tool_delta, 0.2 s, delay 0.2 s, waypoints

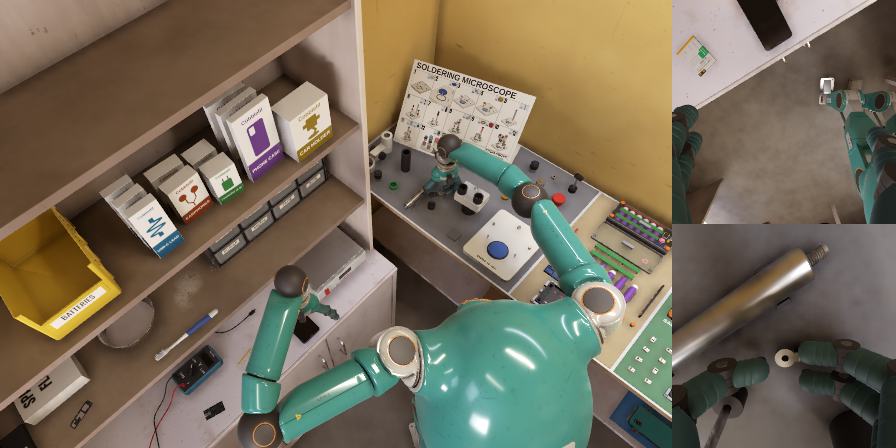R 240 1338 976, -1 100 -1, 97 1 25, 20, tips 0 -19 129, 12 18 130, -12 18 130. L -178 1146 451, 0 100 0, 98 0 19, 126, tips 0 75 145, 12 -74 147, -12 -74 147. Base. Camera 1350, -8 84 54, 100 9 0

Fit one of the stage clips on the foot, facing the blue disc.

R500500515500500501500t500501500i500500500m500501500 L499500500500500500500 B500500500
